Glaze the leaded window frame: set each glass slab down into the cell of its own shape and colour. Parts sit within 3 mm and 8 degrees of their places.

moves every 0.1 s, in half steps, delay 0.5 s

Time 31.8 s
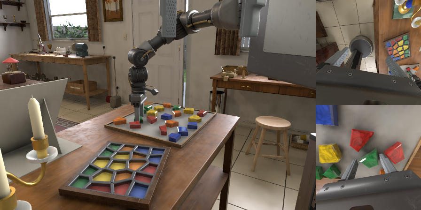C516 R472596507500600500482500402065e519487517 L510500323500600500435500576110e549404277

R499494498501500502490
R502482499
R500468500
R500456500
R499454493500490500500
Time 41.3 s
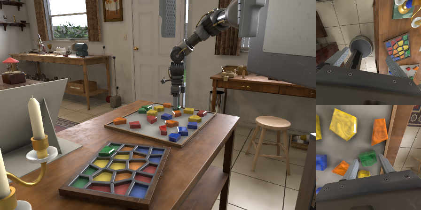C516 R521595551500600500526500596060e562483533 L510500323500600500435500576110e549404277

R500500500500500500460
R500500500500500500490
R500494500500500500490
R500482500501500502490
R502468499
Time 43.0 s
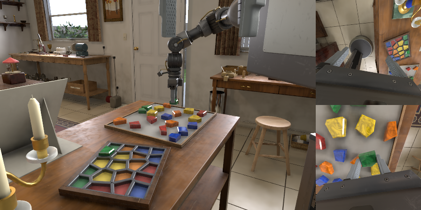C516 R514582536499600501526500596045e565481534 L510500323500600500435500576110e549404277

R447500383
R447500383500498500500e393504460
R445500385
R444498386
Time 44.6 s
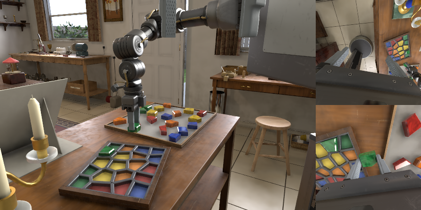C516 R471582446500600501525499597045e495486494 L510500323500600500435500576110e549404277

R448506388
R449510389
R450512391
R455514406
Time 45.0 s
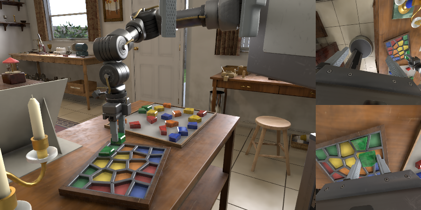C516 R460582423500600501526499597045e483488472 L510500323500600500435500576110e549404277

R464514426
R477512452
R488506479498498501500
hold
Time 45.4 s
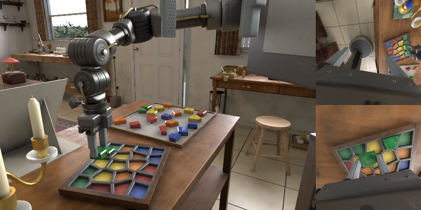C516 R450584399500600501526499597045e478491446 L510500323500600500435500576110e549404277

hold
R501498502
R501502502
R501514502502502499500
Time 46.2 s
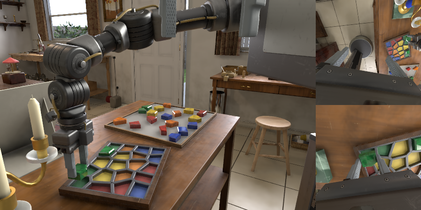C516 R442587383500600500525500597045e479494424 L510500323500600500435500576110e549404277

R500516500
R501514502
R500508503
R501504502
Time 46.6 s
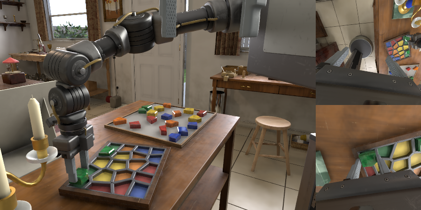C516 R442591383500600501525499597045e480497422 L510500323500600500435500576110e549404277

hold
hold
hold
R501504502500500500516
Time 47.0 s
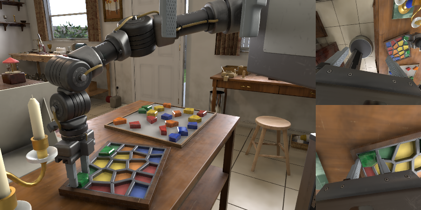C516 R442595383500600500525500597045e481499421 L510500323500600500435500576110e549404277

hold
hold
R500500500
R500494500
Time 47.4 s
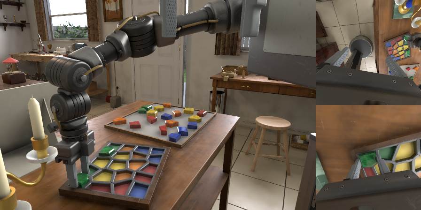C516 R442595383500600500525500597045e481499422 L510500323500600500435500576110e549404277

R500484500
R498470501
R500460500
R503460507500496500500e491464520
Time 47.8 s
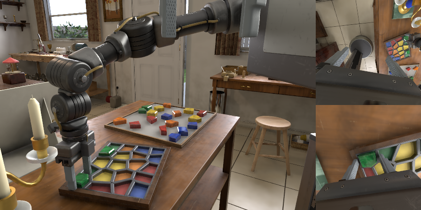C516 R442595383500600500525500597061e481499422 L510500323500600500435500576110e549404277

R512470521500490500500
R521480545500482500500
R534486568500476500500
R542488590500470500500
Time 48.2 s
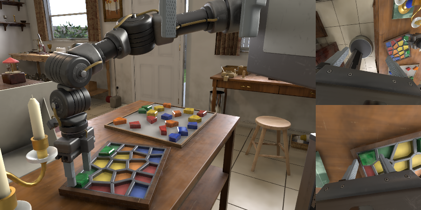C516 R442591383500600500525500597061e480497423 L510500323500600500435500576110e549404277

R551492605500468500500
R555498612502470499500
R556500614500470497500
R558500616500468497500
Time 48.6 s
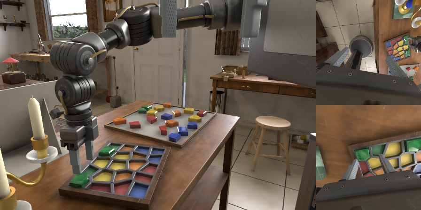C516 R446585391499600500514500599061e478490436 L510500323500600500435500576110e549404277

R558500616500468500500
R557500616500470500500
R557500616500470500500e550482606
R556500614500470497500e557482603
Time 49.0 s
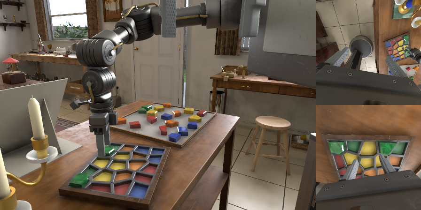C516 R456584413499600500493499600061e480487461 L510500323500600500435500576110e549404277

R556498614500468497500
R556500614502470499500
R556500617500470500500
R556502617500470500500
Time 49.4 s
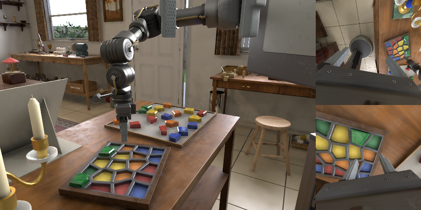C516 R467584434499600500474500597061e486486480 L510500323500600500435500576110e549404277

R556500614500468500500
R556500614500468500500
R556500614502470499500
R557502616502470499500
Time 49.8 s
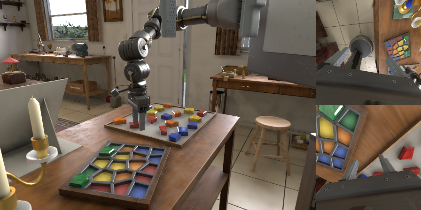C516 R478584457500600500454499589061e500483500 L510500323500600500435500576110e549404277

R558504616500468500500
R555504612500468500500
R552506609500468500500
R547506596500472500500
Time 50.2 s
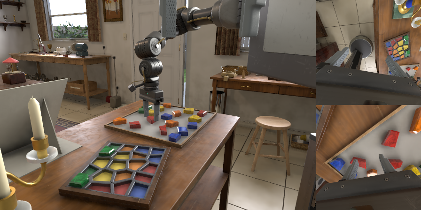C516 R491584483500600500434500575061e525483522 L510500323500600500435500576110e549404277

R538506575500476500500
R523504548503482500500e539506504
R510502522
hold
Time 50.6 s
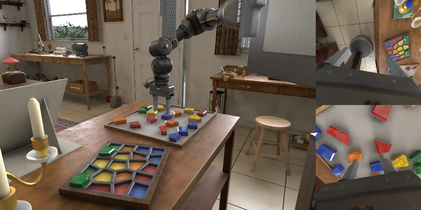C516 R501585503500600500420500560061e542483529 L510500323500600500435500576110e549404277

hold
hold
hold
hold
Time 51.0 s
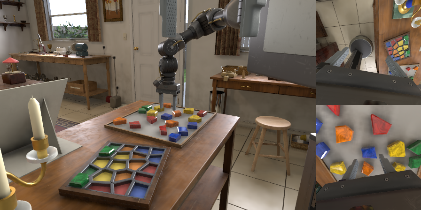C516 R507586517499600500412500548061e556483533 L510500323500600500435500576110e549404277

R499516498
R496532498499500498500
R496538498
R499536498
R502528499
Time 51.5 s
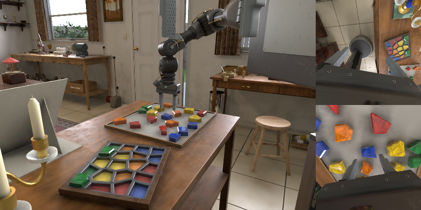C516 R507586517500600500412499548061e556483533 L510500323500600500435500576110e549404277

R502518499
R500508500
hold
hold
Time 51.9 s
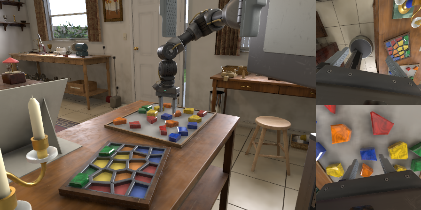C516 R507591517500600500412500548061e552483532 L510500323500600500435500576110e549404277

hold
R500500500500500500460
R500500500500500500460
R502500499500500500460
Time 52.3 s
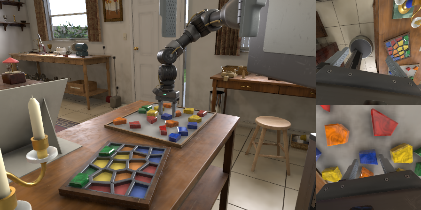C516 R507596517500600500412500548061e549484531 L510500323500600500435500576110e549404277

hold
R500500500500500500460
R500500500500500500490
R500494500500500500490
R500482500500500503490
R500468500
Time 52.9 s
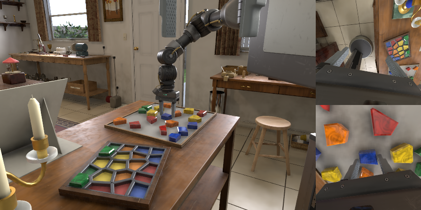C516 R507596517500600500412500548049e549484531 L510500323500600500435500576110e549404277

R500456500500500500500
R498454491500508500500
R495464481500524500500
R489474465500546500500
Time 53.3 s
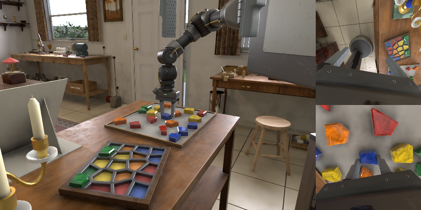C516 R507595517500600500412500548048e549484531 L510500323500600500435500576110e549404277

R482476445500564500500
R478480428500574500500
R475484415499576498500
R475492409499578498500
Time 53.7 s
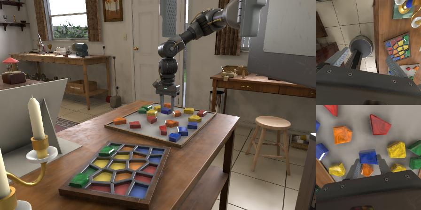C516 R507586515499600500416499554048e555483532 L510500323500600500435500576110e549404277

R473496406500578500500
R473498406500578500500
R474498408500578500500
R474500408500578500500
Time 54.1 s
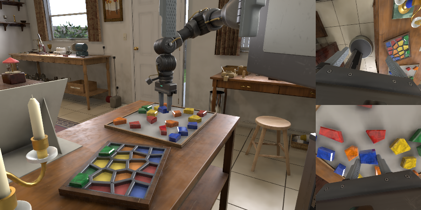C516 R503583505499600500444499583048e550483531 L510500323500600500435500576110e549404277

R474500405500578500500
R474502405500578500500
R473502406498578501500
R474504408498578501500
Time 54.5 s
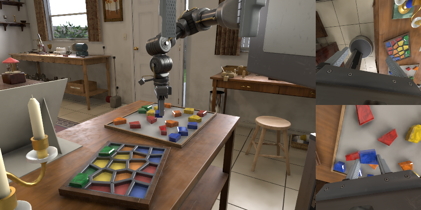C516 R497582483499600501502499600048e530483524 L510500323500600500435500576110e549404277

R473504406500580500500e420506426
R474504408499578498500
R474506408500578500500
R474510408500578500500
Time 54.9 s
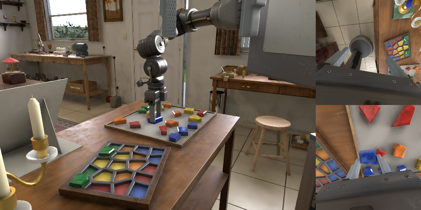C516 R492582464500600501553499585048e513485513 L510500323500600500435500576110e549404277

R475514412500578500500
R477514424498572501500
R484512439498562501500e470516444
R489508460500542500500e480506462
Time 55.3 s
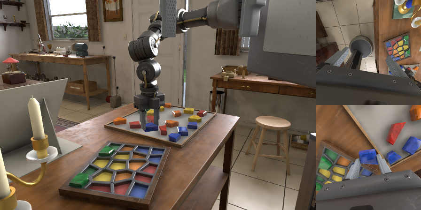C516 R486584446500600501589500545048e498487498 L510500323500600500435500576110e549404277

R496504483500520500500
hold
hold
hold
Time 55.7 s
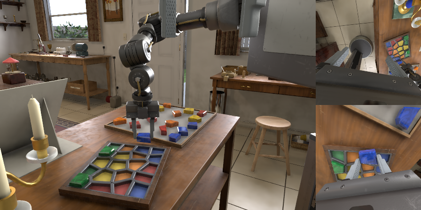C516 R482586431500600500600500502048e491491486 L510500323500600500435500576110e549404277

R500512500500502500500
R500526500500504500500
R500528500
R500520500
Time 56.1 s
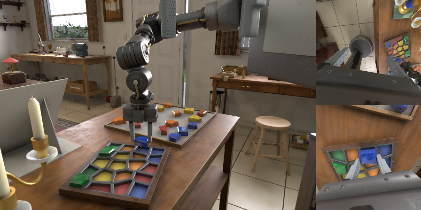C516 R481587428500600500599500488048e488492481 L510500323500600500435500576110e549404277

R500516500
R503516500
R501512502
R500508500
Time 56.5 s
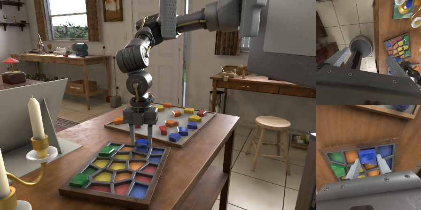C516 R481591428500600500599500486048e488494481 L510500323500600500435500576110e549404277

hold
R500502500
hold
hold
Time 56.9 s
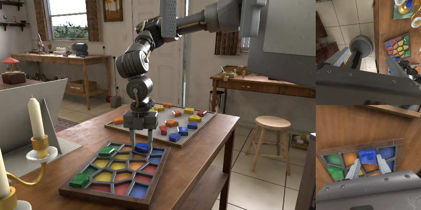C516 R481594428500600500599500486048e489496481 L510500323500600500435500576110e549404277

R500502500500500500516
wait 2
R500500500
R500494500
R500484500
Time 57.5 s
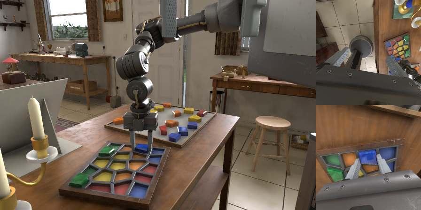C516 R481595428500600500599500486048e489497481 L510500323500600500435500576110e549404277

R500472500
R500460500
R498460507500504500500
R492472522500514500500
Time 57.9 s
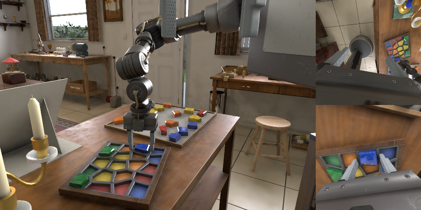C516 R481595428500600500599500486064e489497481 L510500323500600500435500576110e549404277

R481482544500524500500
R470486568500532500500e526476551
R461488588500536500500
R454492602500540500500
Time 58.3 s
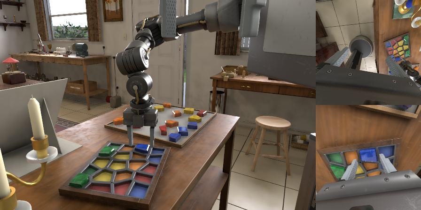C516 R481590428500600500599500486064e488494482 L510500323500600500435500576110e549404277

R451496611500540500500
R450500613500538500500
R450500613500538500500
R450502613500540500500
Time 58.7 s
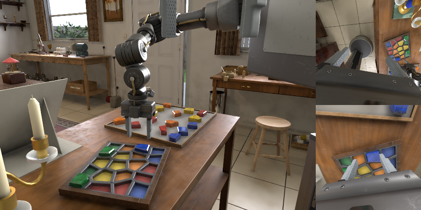C516 R478585435500600500596500472064e492490488 L510500323500600500435500576110e549404277

R450502613501540502500e522492524
R451502614503538500500
R451502611503538500500
R452506609501540502500
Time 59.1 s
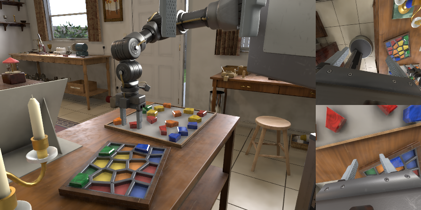C516 R467584460500600500583500444064e502488503 L510500323500600500435500576110e549404277

R457506594501536502500
R467506573500530500500
R480504545500520500500
R489502519
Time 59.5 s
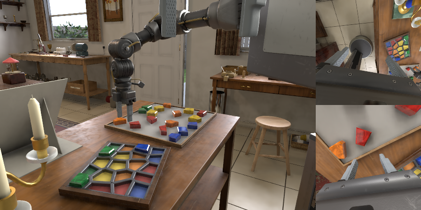C516 R456585483501600500565500424064e505487506 L510500323500600500435500576110e549404277

hold
hold
hold
R503516500501500502500
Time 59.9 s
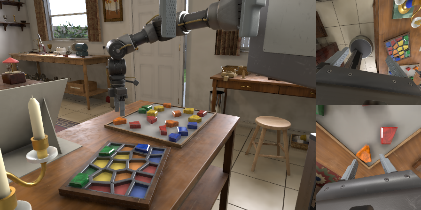C516 R449586501501600499545499411064e503490503 L510500323500600500435500576110e549404277

R503532500
R503540500
R499536498
R500528500
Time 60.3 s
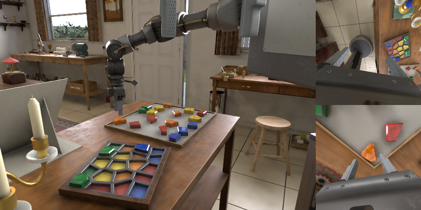C516 R448586502500600500543500410064e503490503 L510500323500600500435500576110e549404277

R500520500
hold
hold
hold
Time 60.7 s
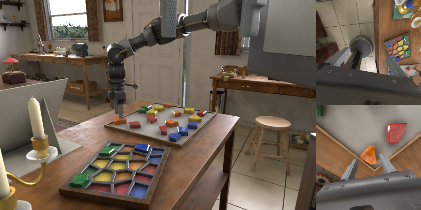C516 R448592502500600500543500410064e502494501 L510500323500600500435500576110e549404277

R500500500500500500460
R499500498500500500460
R499500498500500500460
R500500500500500500460
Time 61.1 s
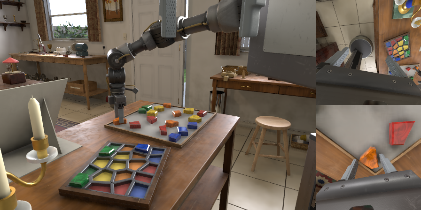C516 R448596502500600500543500410064e502496501 L510500323500600500435500576110e549404277

R500500500500500500490
R502500499500500500490
R502494499500500500490
R500482500
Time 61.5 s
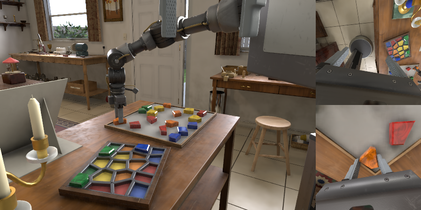C516 R448596502500600500543500410051e501496500 L510500323500600500435500576110e549404277

R500468500
R500454500e504466512
R504452492500498500500
R508458475500494500500
R517470451499490498500
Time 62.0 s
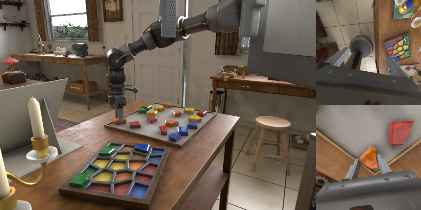C516 R448595502500600500543500410050e502495501 L510500323500600500435500576110e549404277

R522474426499486498500
R530480404500482500500
R535486384500480500500
R537494375500480500500
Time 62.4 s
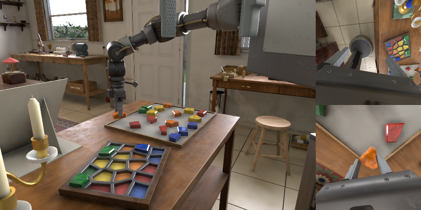C516 R449586500500600500544500410050e503489504 L510500323500600500435500576110e549404277

R538498372499482498500e473500470
R539500373499482498500e466504461
R539500370499482498500e461506452
R541502372500480500500e456508443
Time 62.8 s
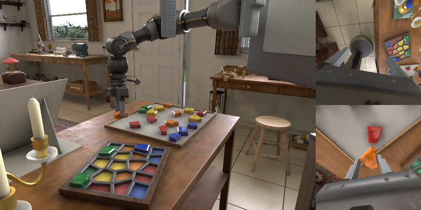C516 R453582485499600500553501415050e504487505 L510500323500600500435500576110e549404277

R539502373500482500500
R539504373499482498500
R538506372499482498500e450508409
R539510373499480498500e451498401
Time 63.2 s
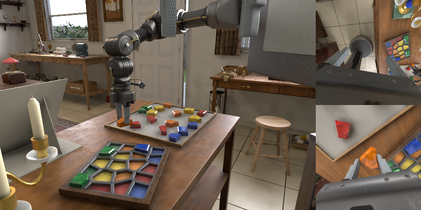C516 R461582459500600500564501423050e500487500 L510500323500600500435500576110e549404277

R537514377500480500500e456502394
R533516394500482500500e467512406
R525516416500486500500
R517512448500490500500
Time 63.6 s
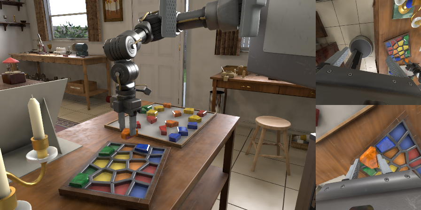C516 R469583434500600500573500432050e491490487 L510500323500600500435500576110e549404277

R508504475
hold
hold
hold
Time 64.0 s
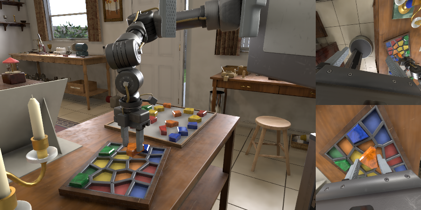C516 R476586411500600501581500442050e482491467 L510500323500600500435500576110e549404277

R500514503
R501528504497500500500
R501532504
R500522503
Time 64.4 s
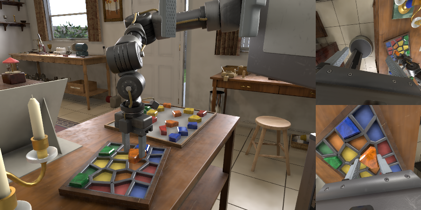C516 R477587406500600501583500444050e480493460 L510500323500600500435500576110e549404277

R500516500
R502516499
R500516500
R500510500
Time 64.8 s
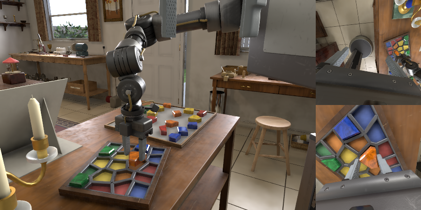C516 R477591406500600500583500444050e481495460 L510500323500600500435500576110e549404277

hold
hold
hold
hold
